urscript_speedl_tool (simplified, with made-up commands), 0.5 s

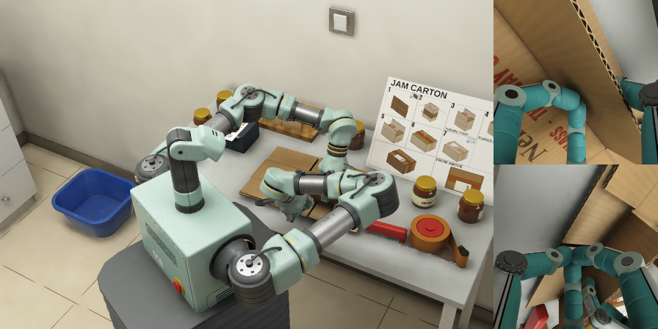R 65 1320 1316, 27 85 46, 42 -53 73, 0, tips 0 -11 143, 6 -1 141, -5 -1 142. L 153 1337 1361, -18 93 -32, -47 -36 -81, 4, tips 0 18 136, 6 -2 130, -5 -2 130. Base. Camera 1380, -5 65 75, 100 7 0

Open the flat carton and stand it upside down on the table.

right: speedl(in_tool([0.021, 0.050, 0.111, -0.07, 0.00, 0.01]), a=5)
right: rq_move(255)
right: set_thumb([0.000, 0.017, -0.010])
right: set_index([-0.020, -0.009, -0.018])
right: set_middle([0.020, -0.012, -0.019])
left: speedl(in_tool([0.000, 0.000, 0.000, 0.00, 0.00, 0.00]), a=5)
left: rq_move(231)
left: set_thumb([0.000, 0.000, -0.003])
left: set_index([0.001, -0.001, 0.004])
left: set_middle([0.000, 0.000, 0.000])
set_base([0.000, 0.000, 0.000])
